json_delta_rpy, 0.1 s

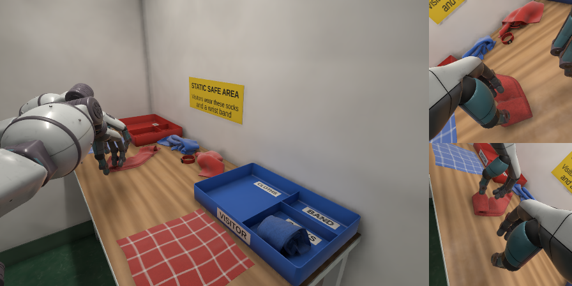R 510 -54 96, 0 1 -100, 70 71 1, 42, tips 21 26 153, 30 89 155, 6 89 155. L 564 128 85, -11 0 -99, -99 5 11, 42, tips 21 -27 153, 30 -89 155, 6 -89 154. Base. Camera 382 -884 477, 54 76 -36, 82 -57 1

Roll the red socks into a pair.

{"left": {"position": {"x": -5.2, "y": 0.5, "z": -1.0}, "rotation": {"roll": 0.1, "pitch": -2.6, "yaw": 0.0}}}
